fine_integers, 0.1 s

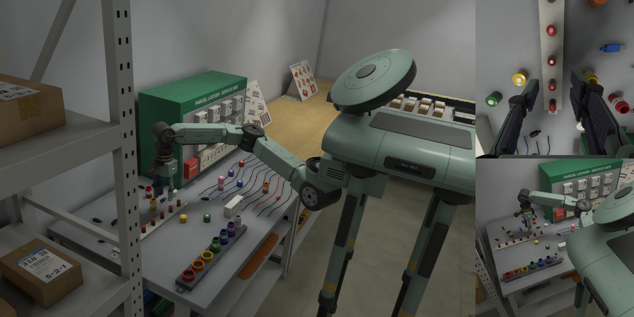R 757 188 106, -1 0 -100, 100 -1 -1, 44. Base. Camera -9 1142 857, 40 -81 -43, -88 -48 8
75747,18809,10575,-22272,-22011,91,4438,0,0,0

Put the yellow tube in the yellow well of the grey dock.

80598,17630,9414,-22327,-22071,-29,4439,-24,-25,-3
